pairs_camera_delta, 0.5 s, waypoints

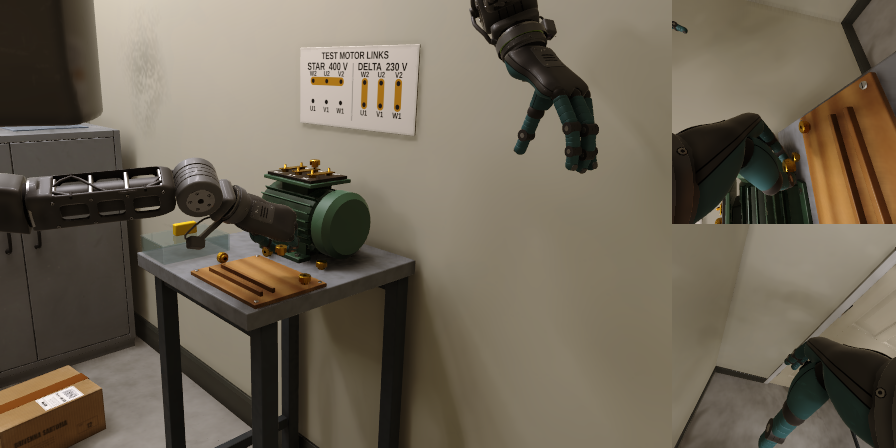R 285 -94 734, 0 95 30, 41 27 -87, 96, tips 15 -12 123, 21 106 124, 4 106 125, -13 107 122. L -101 43 1037, 8 42 90, -99 -6 12, 7, tips 15 -31 124, 16 -61 126, 7 -45 63, -10 -42 56. Base. Camera 370, 2 -97 -26

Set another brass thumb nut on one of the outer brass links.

R: position x=+0 y=+0 z=+0 | L: position x=+10 y=-168 z=+84 rotation rx=+0.1 ry=-12.3 rz=-4.1 grip=-7 thumb thumb_x=+1 thumb_y=-17 thumb_z=-5 index index_x=+2 index_y=+17 index_z=-6 middle middle_x=+0 middle_y=+0 middle_z=+0 ring ring_x=+0 ring_y=+0 ring_z=+0 | base forward=+0 left=+0 turn_left=+0.0
